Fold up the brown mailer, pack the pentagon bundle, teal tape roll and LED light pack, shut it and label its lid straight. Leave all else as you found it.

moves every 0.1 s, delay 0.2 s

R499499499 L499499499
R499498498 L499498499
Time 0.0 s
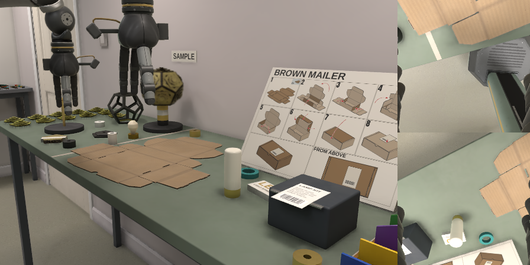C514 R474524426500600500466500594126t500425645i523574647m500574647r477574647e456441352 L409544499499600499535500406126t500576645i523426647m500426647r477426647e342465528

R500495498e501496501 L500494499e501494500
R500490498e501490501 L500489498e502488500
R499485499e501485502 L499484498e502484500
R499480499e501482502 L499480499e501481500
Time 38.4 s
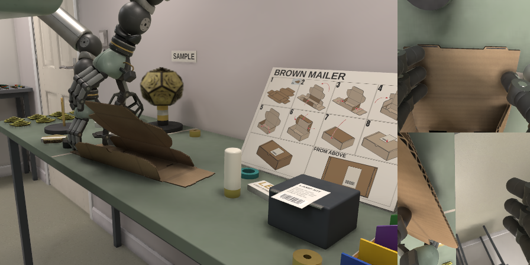C514 R437541468453589500437467429100t500434641i523551647m500551647r477552647e534451440 L414580526499600499566501576080t500550645i523452647m500452647r477452646e364460552

R507480509501500499500t500510503
R519458523503501497500t500513503
R527458528503502496500t500513503 Lt500501500
R534462532504502495500t500511502e508459489 Le502505499
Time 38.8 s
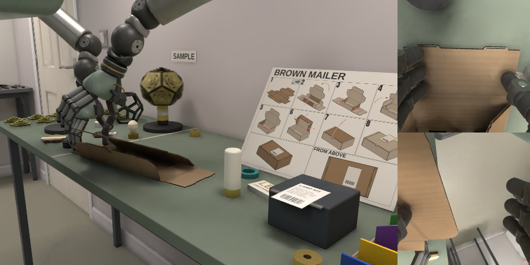C514 R433547464451587499439465429098t500436643i523552647m500551647r477552647e534457440 L414580526499600499566501576080t500550645i523452646m500452646r477452646e364460552

R539466534504502495500t500508501e508461486 Lr500503501
R542473537504503495500
R543480538504503495500t500501500
R543487539503502496500t500498500 Li500500501
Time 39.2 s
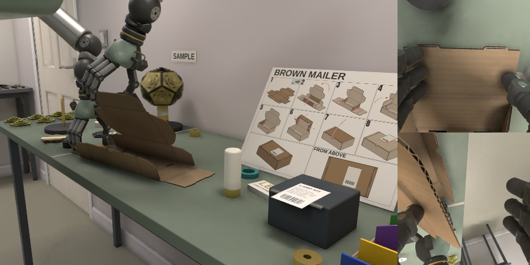C514 R447530477457590505435473429086t500448645i523552647m500551647r477552647e537440435 L414580526499600499566501576080t500550645i523452646m500452647r477452646e364460552

R544494540502501497500t500497499e500490498
R547501539e499494501
R550506536e498499504
R552505523499500500500t500499500e501499498
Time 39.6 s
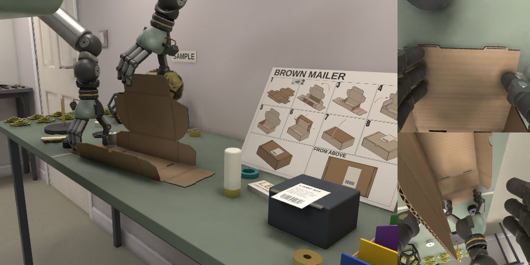C514 R466524494462592511432480430086t500448645i523552647m500551647r477552647e538433432 L414580526499600499566502576080t500550645i523452647m500452647r477452647e364460552

R552501507e504497489
R544499491497506498500e506496483
R535500480494516494500e507495479
R530503474491523492500e505497481 Lr500503500
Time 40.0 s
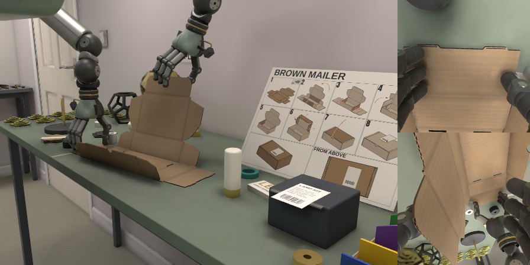C514 R489525504462592510432479430087t500447645i523552647m500551647r477552647e539432430 L414580526499600499566502576080t500550645i523452647m500452647r477452647e364460552

R528505473490526490500e504498484
R519504482492520492500 Lm500502500
R507502493 Li500499500
hold
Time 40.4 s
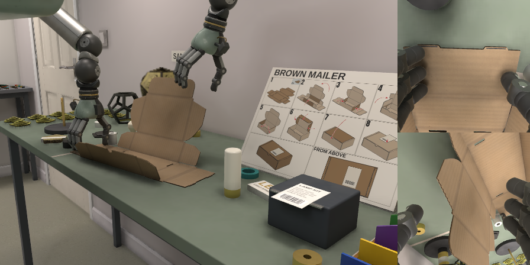C514 R504526494475596509412481457087t500446645i523552647m500551647r477552647e542430421 L414580526499600499566502576080t500550645i523452647m500452647r477452647e364460552

R499500500500500500500
hold
Rt500501500i500499500m500499500r500499500 Lr500502500
R496503494498507498500t500502500m500499500 L501500495501497499500t500505500i500495500m500498500r500498500
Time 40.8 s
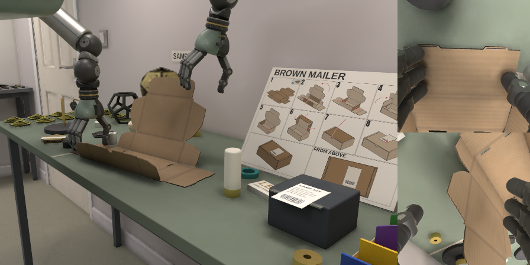C514 R506527492478597508408482464087t500446645i523552647m500551647r477552647e542430420 L414580526499600499566502576080t500550645i523452646m500452646r477452646e364460552

R492507486496516495500t500508500i500496500m500496500r500496500 L502488490501494499500t500510500i500490500m500493500r500493500
R488510479495524493500t500502500i500498500m500498500r500498500 L504480490500486499500t500511500i500487500m500487500r500488500
R485511474494529491500t500504500i500498500m500498500r500498500 L505479493500477499500t500511500i500488500m500487500r500487500
R484512473493531491500t500511500i500494500m500494500r500494500e497503514 L504484494500471500500t500512500i500490500m500488500r500487500
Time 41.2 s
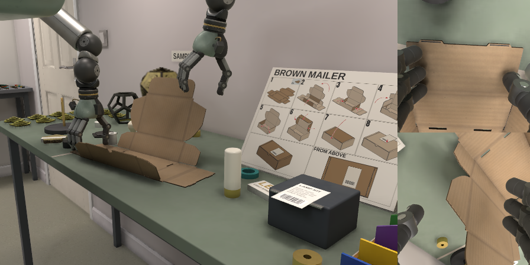C514 R505529490482598507404484476085t500448645i523551647m500550647r477551647e542431419 L415578524499600499563501578085t500553645i523448647m500450647r477450647e364460552

R485514474494532492500t500499500i500499500m500499500r500499500e496505516 L505487497500468500500t500511500i500490500m500489500r500488500
R489516477495533495500e499508509 L507491496500468500500t500511500i500491500m500489500r500491500
R495518481498533500500t500495500 L510496493500468500500t500506501i500492500m500492500r500492500
R497518483500533502500 L512500491500469500500t500506500i500496500m500495500
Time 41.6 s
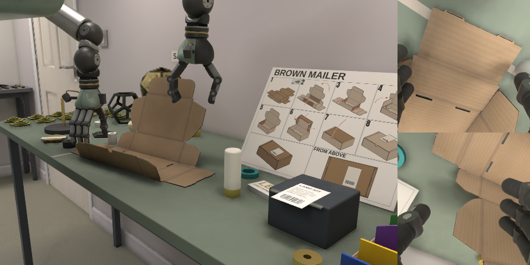C514 R499535479497600502402497522073t500455645i523546647m500546647r477546647e541433423 L417571522500600499526500596114t500567645i523434647m500435647r477434647e363459552

R497519482500534503500 L513501490500470500500
R495519483501535503500 L513502489500469500500e516508497
R494519485501534503500 L513502489500469500500
R497519488500534503500e501515488 L513503489500470500500
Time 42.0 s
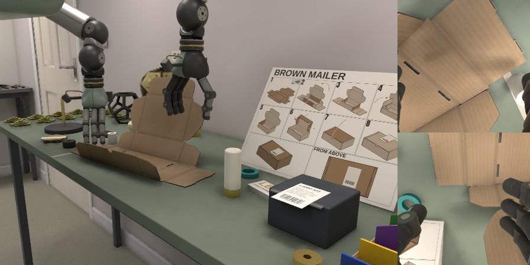C514 R497543471497600501425496566080t500450645i523548647m500548647r477548647e543440419 L422570519500600500480500598126t500575645i523426647m500426647r477426647e367462551

R503521489498534504500e502512486 L513504487500470500500
R508522491497534504500 L518509480500473500500
R512523492497534505500 L524516470501478501500
R517521501498530506500 L521521473501485501500
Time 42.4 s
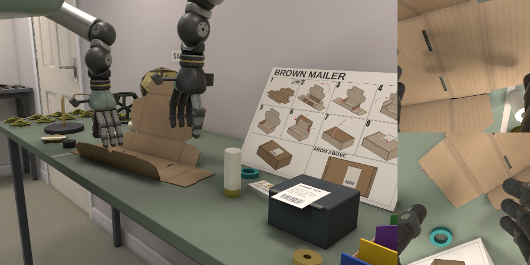C514 R497552466493600504469494595080t500450645i523548647m500548647r477548647e544446412 L429571514500600500438500578126t500576645i523426647m500426647r477426647e374466549

R522518512499524506500 L512522484501493500500
R525514525500517506500 L503518495500497500500
R526514534501511506500e498505515 L499512499
R515521530501506504500 L497511501
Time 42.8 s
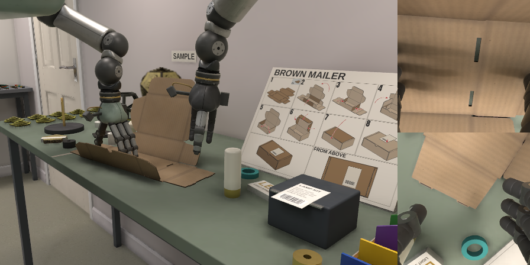C514 R505561467486599504513497599080t500450645i523548647m500548647r477548647e544452407 L437580504498600501422498562126t500576645i523426647m500426647r477426647e385475543

R501530517 Lt500499500m500501500
R486529496
R475519480 L497511500
R467509474501499500500
